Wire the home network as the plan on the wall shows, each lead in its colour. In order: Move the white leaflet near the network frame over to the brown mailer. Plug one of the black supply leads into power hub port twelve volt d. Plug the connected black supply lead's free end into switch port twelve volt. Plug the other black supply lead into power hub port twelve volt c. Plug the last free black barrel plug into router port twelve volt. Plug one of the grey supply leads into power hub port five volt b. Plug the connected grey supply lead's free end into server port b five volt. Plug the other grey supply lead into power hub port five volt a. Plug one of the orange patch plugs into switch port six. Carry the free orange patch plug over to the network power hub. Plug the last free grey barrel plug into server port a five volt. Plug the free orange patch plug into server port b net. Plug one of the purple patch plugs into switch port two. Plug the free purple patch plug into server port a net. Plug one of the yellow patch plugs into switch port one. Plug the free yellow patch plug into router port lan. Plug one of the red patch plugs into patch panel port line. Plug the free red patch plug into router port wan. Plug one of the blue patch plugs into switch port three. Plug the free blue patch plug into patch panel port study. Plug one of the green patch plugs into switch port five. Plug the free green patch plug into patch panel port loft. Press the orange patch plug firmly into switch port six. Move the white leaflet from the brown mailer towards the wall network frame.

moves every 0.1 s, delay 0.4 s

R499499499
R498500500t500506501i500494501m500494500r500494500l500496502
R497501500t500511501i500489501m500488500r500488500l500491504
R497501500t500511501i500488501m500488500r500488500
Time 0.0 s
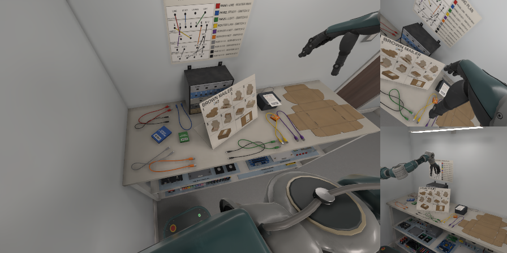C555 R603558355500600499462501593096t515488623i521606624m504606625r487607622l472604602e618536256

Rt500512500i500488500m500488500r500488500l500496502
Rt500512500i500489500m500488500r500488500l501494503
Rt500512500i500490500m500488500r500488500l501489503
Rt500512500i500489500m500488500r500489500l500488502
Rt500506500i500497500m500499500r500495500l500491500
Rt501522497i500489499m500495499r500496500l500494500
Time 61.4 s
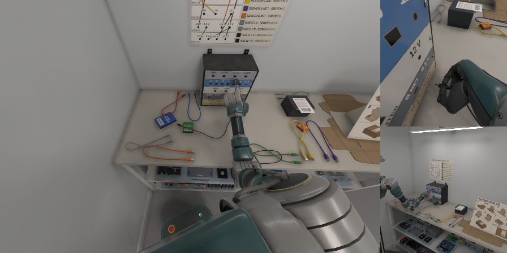C555 R568651389487585551598518496000t518535606i519555608m506544567r490541560l478540554e551627284

R500498508t502510495i502491494m500501498r500501498l500501498
R500499506501501500500m500500497r500501497
R500499505m500500497l500501498
R499499504501501500500m500501498r500501498
R499498504500502499500m500501498
Rt502511495i502490494l500500499
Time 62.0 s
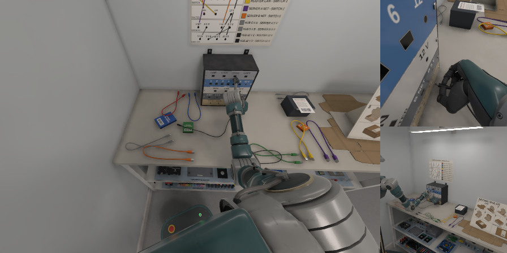C555 R568650393487584552598518496000t518535606i519555608m506544566r490542559l479541553e550626287

R500498502500501500500t502512494i502488493
Rt503514492i503486491
Rt503516491i503485489
Rt504518490i504483488
Rt504520488i504481486
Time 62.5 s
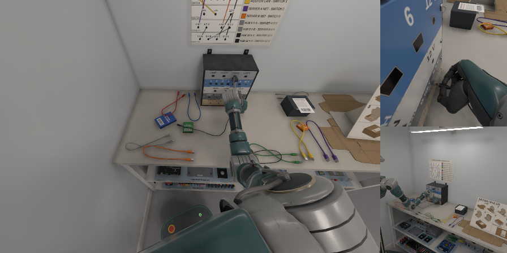C555 R568650395489584553598517493000t518536606i519555608m506545563r490543556l478542551e549625290

hold
R499498499t504519488
R499498500501500502500t504522485i505478482
R499499501503501508500t505524483i506477480
R499499503504502514500
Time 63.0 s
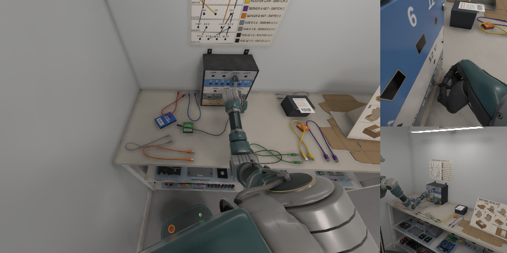C555 R568650396489584553598518493000t517536606i519555609m506545563r490543556l478542551e549624290

R499498503502504517500
R499498504500504514500
R499497504499505502500
R499497505499505489500
R499496506500504482500
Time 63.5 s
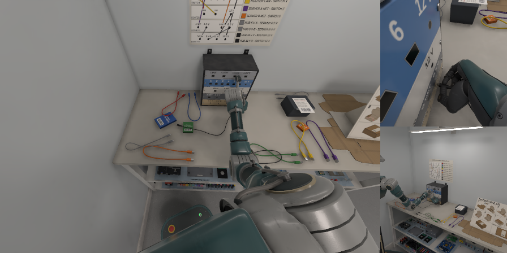C555 R568651396481581555596527492000t517537606i519555609m506545563r490543556l478542551e548624290

R500496506501503481500
R500496506502502482500
R500496506502501482500
R500495506502500481500
R500495506502500485500
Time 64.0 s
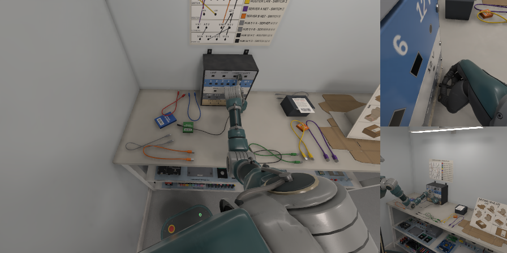C555 R568651398487582555595526484000t517537606i518555609m506545563r490543556l478542551e546623293

R501495507502500498500t507523485i507476479
R501495507503500508500t505523484i506476480e504497505
R501495507503500508500
hold
R501496505
